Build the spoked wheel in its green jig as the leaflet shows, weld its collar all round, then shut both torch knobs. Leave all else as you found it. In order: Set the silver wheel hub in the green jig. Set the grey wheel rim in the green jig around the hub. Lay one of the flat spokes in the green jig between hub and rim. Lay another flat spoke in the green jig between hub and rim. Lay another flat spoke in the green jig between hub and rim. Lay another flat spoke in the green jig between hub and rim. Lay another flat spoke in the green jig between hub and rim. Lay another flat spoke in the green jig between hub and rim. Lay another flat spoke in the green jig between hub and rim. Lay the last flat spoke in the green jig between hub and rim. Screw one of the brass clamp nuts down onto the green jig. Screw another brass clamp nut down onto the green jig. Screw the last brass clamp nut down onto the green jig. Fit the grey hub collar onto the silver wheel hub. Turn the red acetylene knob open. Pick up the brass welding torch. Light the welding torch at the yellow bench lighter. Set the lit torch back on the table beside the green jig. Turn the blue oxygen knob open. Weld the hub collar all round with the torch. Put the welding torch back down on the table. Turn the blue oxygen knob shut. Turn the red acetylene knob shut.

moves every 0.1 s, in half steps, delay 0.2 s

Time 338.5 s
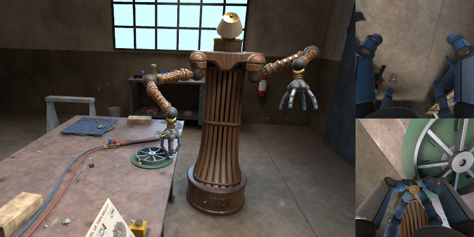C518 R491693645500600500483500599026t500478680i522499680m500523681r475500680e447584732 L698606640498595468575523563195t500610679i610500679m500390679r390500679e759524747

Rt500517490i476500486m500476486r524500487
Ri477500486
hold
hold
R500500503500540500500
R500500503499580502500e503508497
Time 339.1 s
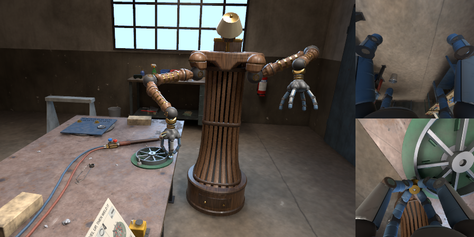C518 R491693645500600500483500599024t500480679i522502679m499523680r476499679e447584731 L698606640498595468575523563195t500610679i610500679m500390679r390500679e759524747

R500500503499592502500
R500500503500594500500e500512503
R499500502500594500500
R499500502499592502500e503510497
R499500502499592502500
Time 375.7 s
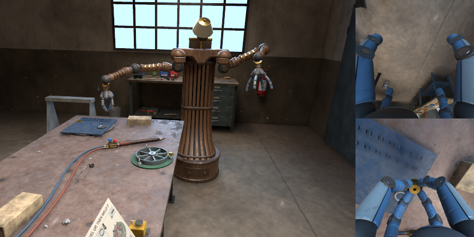C518 R338669822500600500590500456024t500479678i523499679m501522679r477501679e393583909 L686606794504595468561523576195t500610679i610500679m500390679r390500679e726524910

B514539489
B510529491
B506517495
hold
B504501499
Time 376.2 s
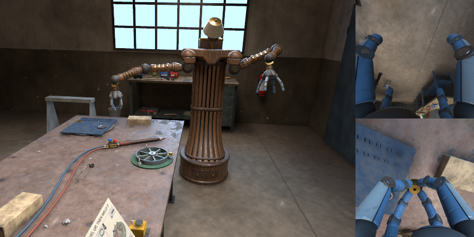C518 R358669824499600500588501452024t500479678i523499679m501522679r477501679e416583908 L703607779502595468565523573195t500610679i610500679m500390679r390500679e748524894

B509501498
B516504497
B522506497
B528508496
B534509495
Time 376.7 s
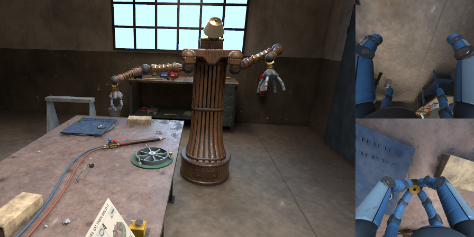C518 R357670822500600500587500451024t500479678i523499679m501522679r477501679e418583905 L702605775503594467566523572195t500610679i610500679m500390679r390500679e750524888

B538510494
B542510493
B546511492
B550512492
B552513492
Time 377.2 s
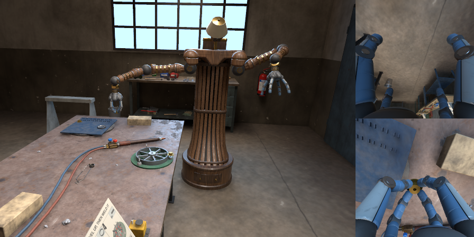C518 R360670805500600500586500449024t500479678i523499679m501522679r477501679e423583885 L704606749502595467567523570195t500610679i610500679m500390679r390500679e754524859

B555514491
B557514491
B557514491
B557514491
B557514490
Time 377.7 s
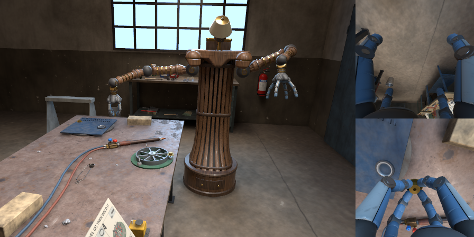C518 R362670785500600500585500447024t500479678i523499679m501522679r477501679e426583865 L704606718501595468569523568195t500610679i610500679m500390679r390500679e757524830

B556514491
B554514491
B551513492
B548512492
B545511493
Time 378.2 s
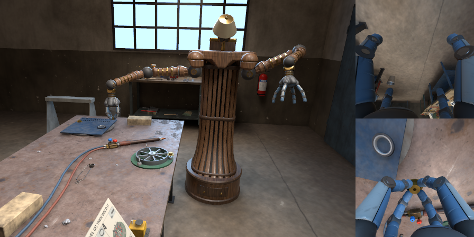C518 R363670761500600500583500444024t500479678i523499679m501522679r477501679e431583839 L703606683500595468572523566195t500610679i610500679m500390679r390500679e760524793

B541510493
B536509494
B531508495
B526507496
B520505497
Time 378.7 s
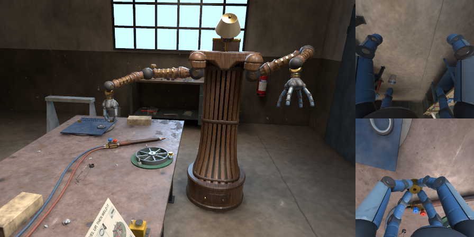C518 R363670743500600500581500441024t500479678i523499679m501522679r477501679e433583820 L701606656499595468573523564195t500610679i610500679m500390679r390500679e761524764

B514503498
B508502499
hold
hold
R518498492500490500500
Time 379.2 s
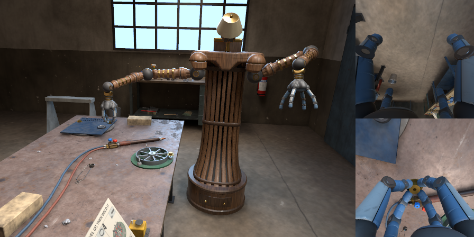C518 R363670735500600500580500441024t500479678i523499679m501522679r477501679e434583811 L700606644499595468574523563195t500610679i610500679m500390679r390500679e761524752

R535500478500478500500
R553502464500466500500
R564502457500456500500e502500501
R572502454500452500500e498496493
R573502455500452500500e500498494
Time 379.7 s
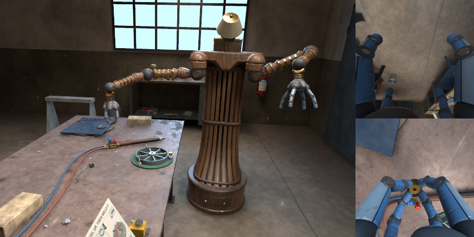C518 R370671731500600500589500454024t500479678i523499679m501522679r477501679e434584812 L700606645498595468574523563195t500610679i610500679m500390679r390500679e761524752

R573504455498450499500e498502487
R573504455498450499500e497502485
R573504452498452499500e497502479
R573502452500452500500
R573502452500452500500
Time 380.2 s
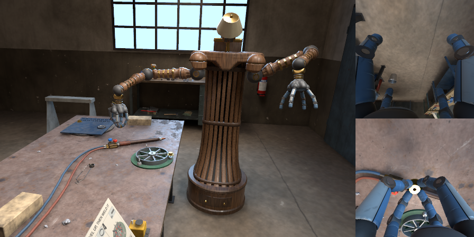C518 R389672718499600500600501500024t500479678i523499679m501522679r477501679e434583810 L700606645499595468574523563195t500610679i610500679m500390679r390500679e761524752

R572504454500452497500
R572504454500450497500e498504466
R572504454498450499500e498498466
R573502452498452499500e497498461
R572504454500452500500
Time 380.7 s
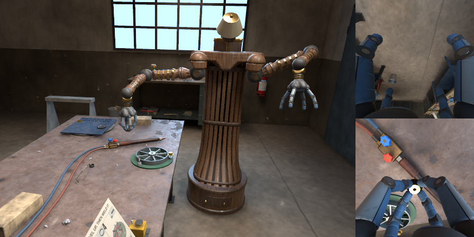C518 R411674702500600500587500550024t500479678i523499679m501522679r477501679e433584801 L700606645499595468574523563195t500610679i610500679m500390679r390500679e761524752

R573504455500452500500
R573502455498452499500
R572504454498452499500e502502449
R572504454500452500500e503498444
R571506455500452500500e505504446
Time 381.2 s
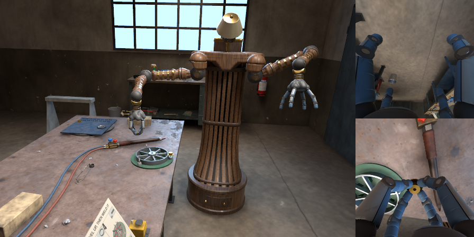C518 R428676690500600500559500581024t500479678i523499679m501522679r477501679e432585792 L700606645499595468574523563195t500610679i610500679m500390679r390500679e761524752

R565510458498456499500e506510450
R542524473498472499500e506516466
R516536490
R504534501500498500500
R502520501
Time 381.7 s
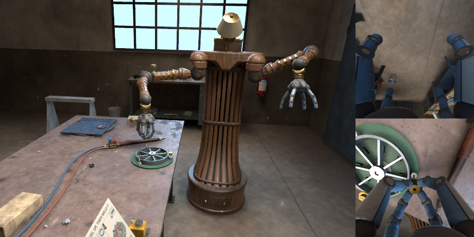C518 R445680678500600500522500598024t500479678i523499679m501522679r477501679e433586779 L700606644498595468574523563195t500610679i610500679m500390679r390500679e761524752

R500508503
hold
hold
hold
hold
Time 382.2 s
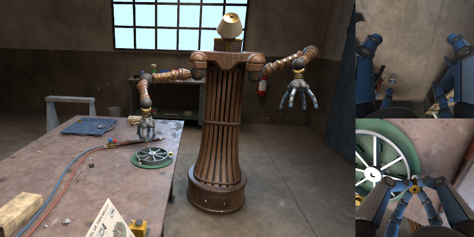C518 R446686678500600500521500598024t500479678i523499679m501522679r477501679e434590778 L700606645498595468574523563195t500610679i610500679m500390679r390500679e761524752

R500498500
R500504500
R499512502
R499516502
R499514502
R500514503
R502516501
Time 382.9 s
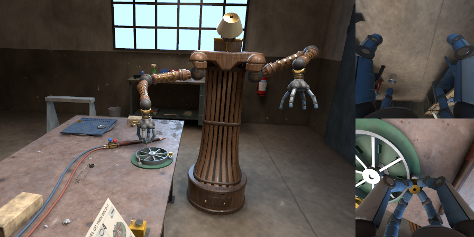C518 R445688678500600500521500598024t500479678i523499679m501522679r477501679e434591778 L700606645498595468574523563195t500610679i610500679m500390679r390500679e761524752

R502522501
R502530501
R500534503
R500534503
hold
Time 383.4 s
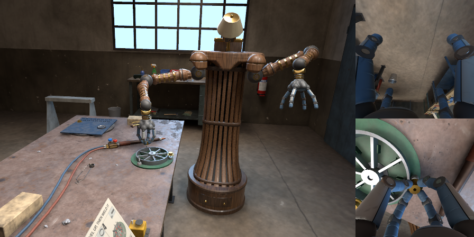C518 R445689677500600500521500598024t500479678i523499679m501523679r477501678e434592778 L701606645498595467574523563195t500610679i610500679m500390679r390500679e761524752

hold
R500526503
R502516504
R502504504e499494502
R502494504
R500478503
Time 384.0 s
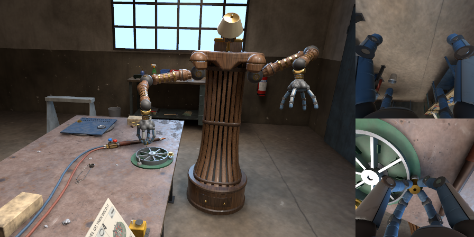C518 R445689677500600500521500598024t500479678i523499679m501523679r477501678e435593777 L700606644498595468574523563195t500610679i610500679m500390679r390500679e761524751

R500472503
R502482501
hold
hold
R500498503
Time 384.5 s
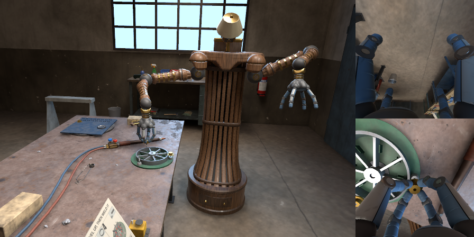C518 R445686678500600500521500598024t500479678i523499679m501523679r477501679e434590778 L700606645498595468574523563195t500610679i610500679m500390679r390500679e761524752

R500498503
R500504503
R500512503
R502516501
R502516501
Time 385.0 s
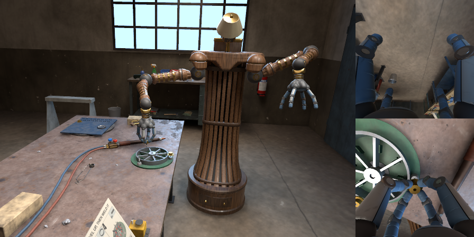C518 R445687678500600500521500598024t500479678i523499679m501523679r477501679e434590778 L700606645498595468574523563195t500610679i610500679m500390679r390500679e761524752

R502514501
R500514503
R500514503
R500514503
R500508503
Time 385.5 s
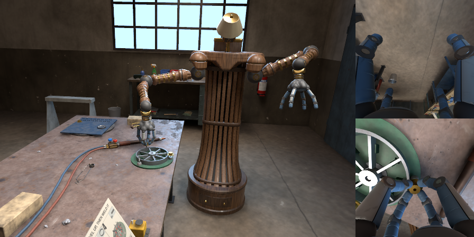C518 R445692678500600500521500598024t500479678i523499679m501523679r477501679e435593778 L700606645498595468574523563195t500610679i610500679m500390679r390500679e761524752

hold
hold
hold
R499504502497540500500t500519489i470501481m499470481r530499481e501506498
R499504502497580500500t500517490i472501483m499472483r528499483
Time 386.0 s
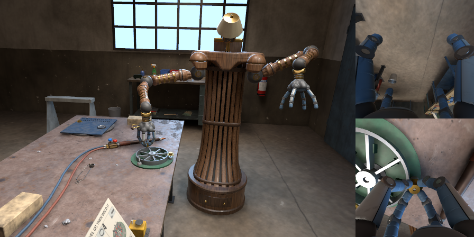C518 R445693678500600501521499598024t500479678i523499679m501523679r477501679e435594777 L700606645498595468574523563195t500610679i610500679m500390679r390500679e761524752

R499504502499592502500t500516491i474501484m499474484r527499484
R499504502499594502500t500515491i475501485m499475485r525499485e504524501
R499504502497594500500t500515492r524499486
R499504502497594500500t500514492i476501486m499476486e503520505
R499504502499594502500i477501486m499477486
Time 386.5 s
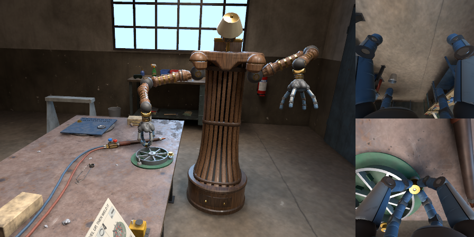C518 R446693678500600501581499558024t500479678i523499679m501523679r477501679e435598778 L700606645498595468574523563195t500610679i610500679m500390679r390500679e761524752

R499504502500594503500
R499504502499594502500i477501487m499477487r523499487
R499504502499596502500t500513493e507528504
R499504502499596502500
R497504503502596501500e507524501
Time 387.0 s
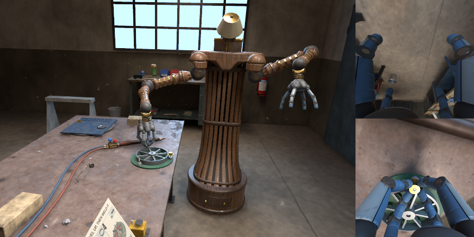C518 R446693678501600500596499473024t500479678i523499679m501523679r477501679e437604780 L700606645498595468574523563195t500610679i610500679m500390679r390500679e761524752

R497502503502598501500
R499502502500598503500
R500502503500598503500e510530501
R499502504500598500500
R497502503500598500500e513530498
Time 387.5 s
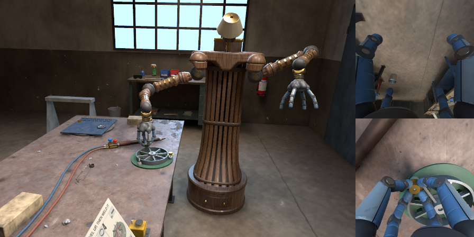C518 R446693677500600499527500404024t500479678i523499679m501523679r477501679e439613782 L700606645498595468574523563195t500610679i610500679m500390679r390500679e761524752

R500502503502598501500
R500502503503598500500e514530493
R500502503503598500500
R500502503502598501500
R500502503500598500500e520538496
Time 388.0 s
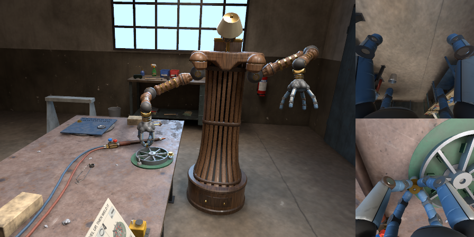C518 R445693677500600500447500416024t500479678i523499679m501523679r477501679e442620782 L700606645498595468574523563195t500610679i610500679m500390679r390500679e761524752

R500502503501600498500
R500502503501602498500e522538490
R500502503500602500500
R500502503500602500500e526540491
R500502503501602498500
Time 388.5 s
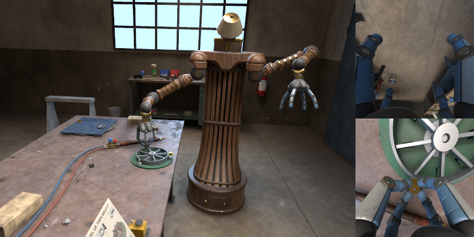C518 R445693678500600500400500495024t500479678i523499679m501522679r477501679e447631782 L700606645498595468574523563195t500610679i610500679m500390679r390500679e761524752

R500502503501602498500e529540488
R500502503500592500500t500513493i478501488m499479488r521499488
R500502503500554500500t500507496i486501492m499487492r514499492
R500502503498518499500t500497499i499501497m499500497r501499497
Rt500491501i507501500m499508500r493499500
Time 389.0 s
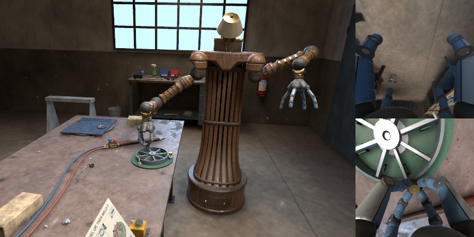C518 R445693678500600500435499576024t500479678i523499679m501522679r477501679e456643779 L700606645498595468574523563195t500610679i610500679m500390679r390500679e761524752

Rt500490501i509501500m499510500r491499500
Rt500491502m500509502r491500502
Rt500497501i504501501m500504501r496500501
hold
R500498500500490500500t500501499r501500500
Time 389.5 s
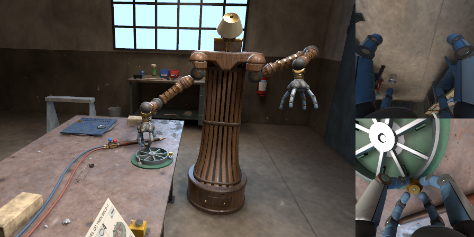C518 R445694678500600500436500577044t500468679i531500678m500531679r468500679e456643780 L700606645498595468574523563195t500610679i610500679m500390679r390500679e761524752

R500498500500452500500t500501499e480474499
R502498501500414500500
R500496503500400500500e469456505
R500498503500398500500
R497498503500400500500e473456501
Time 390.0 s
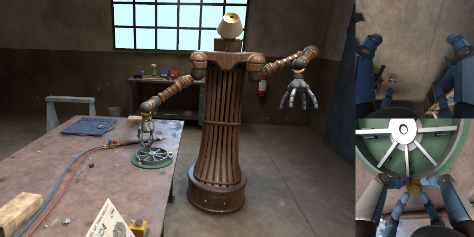C518 R446694677500600500409500541043t500469679i532500679m500532679r469500679e453639780 L700606645498595468574523563195t500610679i610500679m500390679r390500679e761524752

R500498503500400500500
R499496502498400499500e477458499
R500498500500402497500
R500498503501404498500
R502498501500404500500e483464496
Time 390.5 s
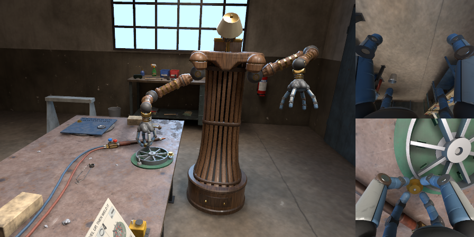C518 R445694678500600500415500448043t500469679i532500679m500532679r469500679e445627782 L700606645498595468574523563195t500610679i610500679m500390679r390500679e761524752

R499496502500404500500
R500498503500404500500e485464495
R502500501498404499500
R502498501498404499500e488466492
R502498501500402500500
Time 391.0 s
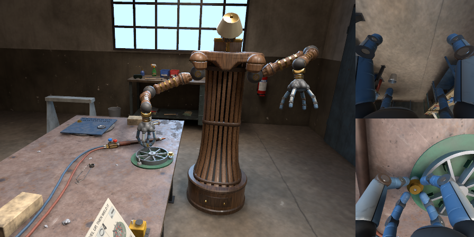C518 R445694678499600500491500400043t500469679i532500679m500532679r469500679e441617782 L700606645498595468574523563195t500610679i610500679m500390679r390500679e761524752

R500496503500402500500
R500498503500404500500e492474493
R500498503500404500500
R500496500500404500500e492470491
R500498500500406500500
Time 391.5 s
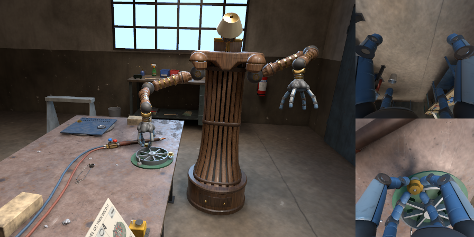C518 R445694678500600500575500434043t500469679i532500679m500532679r469500679e438608781 L700606645498595468574523563195t500610679i610500679m500390679r390500679e761524752

R500498503500406500500
R500498503500406500500e495476493
R500498503500408500500
R502498501498408499500
R502498501500408500500e497480492
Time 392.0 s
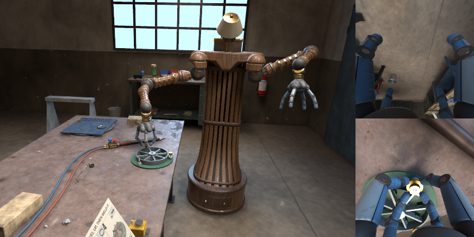C518 R445693678500600500598500520043t500469679i532500679m500532679r469500679e436601779 L700606645498595468574523563195t500610679i610500679m500390679r390500679e761524752

R499498502500408500500
R502498501500408500500e498480490
R500498503500408500500
R502498501498422499500t500504500i495500500m500495500r504500500
R502498501498460499500i494500500r505500500
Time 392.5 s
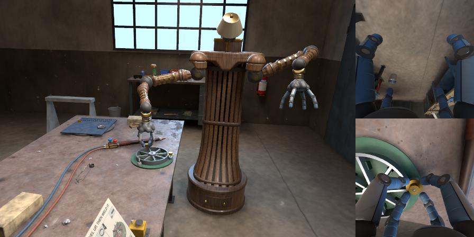C518 R445694678500600500546500589043t500469679i532500679m500532679r469500679e435596778 L700606645498595468574523563195t500610679i610500679m500390679r390500679e761524752

Rt500504500i494500500m500495500r505500500
Rt500504500i494500499m500494500r505500500
Rt500504500i494500499m500495500r505500500
Rt500504500i499500500m500494500r505500500
Rt500504500m500494499r506500499
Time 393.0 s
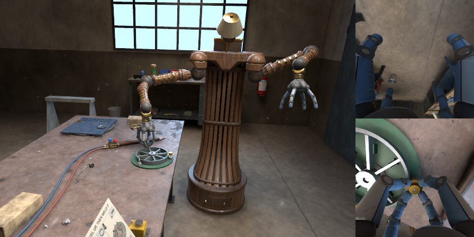C518 R445693678500600500521500598031t500474679i525500679m500525679r474500679e435594778 L700606645498595468574523563195t500610679i610500679m500390679r390500679e761524752

Rt500504500m500497499r502500499
R499502502t500502499i496500498m499495498r505500498
Rt500507496i487500494m499487493r513500493
Rt500512492i479500489m499479488r521500488
Rt500514492i477499487m500476486r524501486
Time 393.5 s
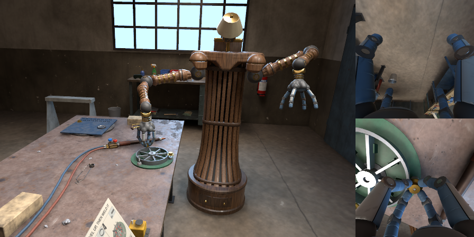C518 R445693678501600500521500598026t500478679i524500679m500523680r476500680e435594778 L700606645498595468574523563195t500610679i610500679m500390679r390500679e761524752

hold
hold
R499500502499540502500e501504496
R499500502499580502500
R499500502499592502500e503516500
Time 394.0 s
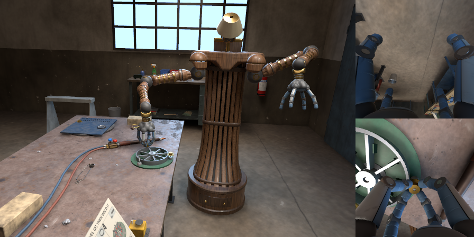C518 R445693678501600500525499597024t500479678i523502679m498522679r477497679e435594778 L700606645498595468574523563195t500610679i610500679m500390679r390500679e761524752

R499500502499594502500
R499500502502594501500
R499500502502594501500e504518498
R499500502500594503500
R499500502500592503500
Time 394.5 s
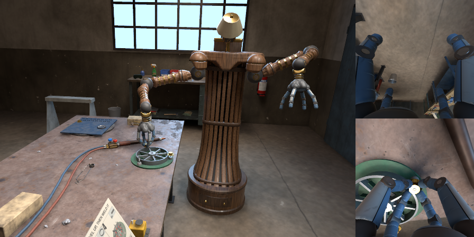C518 R446693678501600500591499542024t500479678i523502679m498522679r477497679e436599779 L700606645498595468574523563195t500610679i610500679m500390679r390500679e761524752

R499500502502592501500e506522500
R499500502500594500500
R497500503502596501500e507522498
R497500503502596501500
R497500503502596501500
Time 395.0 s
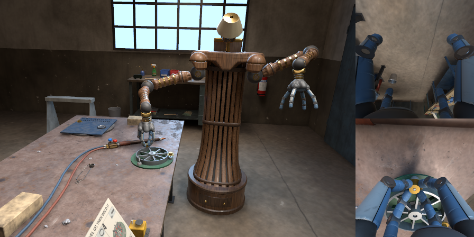C518 R446693677501600499589499455024t500479678i523503679m498522679r477497679e437605781 L700606645498595468574523563195t500610679i610500679m500390679r390500679e761524752

R499500502502596501500e508526497
R499500502502596501500
R499500504503596500500e511528496
R499500504501598498500
R500502503500598500500e514534496
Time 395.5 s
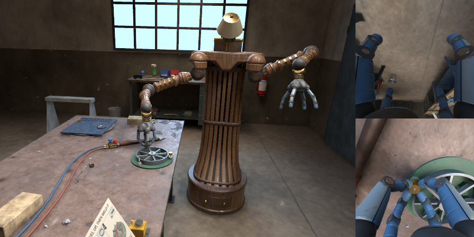C518 R445693677500600499517499402024t500479678i523503679m498522679r477497679e439613782 L700606645498595468574523563195t500610679i610500679m500390679r390500679e761524752

R500502503502596501500
R500500503501596498500e515532492
R500502503501596498500
R500502503501596498500e518536494
R500500503501598498500
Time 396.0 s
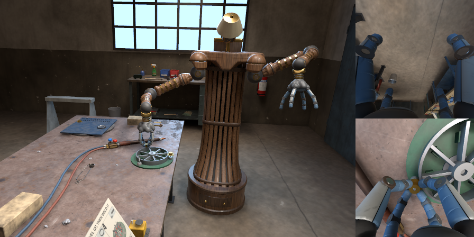C518 R445693677500600500425500434024t500479678i523502679m498522679r477497679e444624782 L700606645498595468574523563195t500610679i610500679m500390679r390500679e761524752

R500502503501600498500e522538493
R500502503500600500500
R500502503500600500500e525540493
R500502503500602500500
R500502503500602500500e529542491
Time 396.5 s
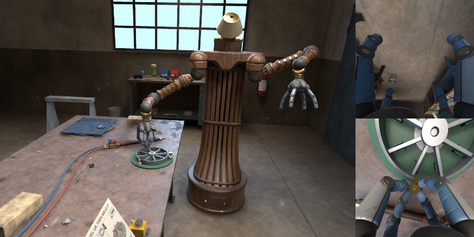C518 R445693678500600500401500515024t500479678i523502679m498522679r477497679e448632781 L700606645498595468574523563195t500610679i610500679m500390679r390500679e761524752

R500502503498590499500t500513493m502478487r523503487
R500502503498552499500t500507495i486498491m502486491r515503491
R500502500500516500500t500497499i499498497m502500497r501503497
R500500500500502500500t500491501i507498500m502509500r492503500
Rt500490502i508498501m502510501r491503501
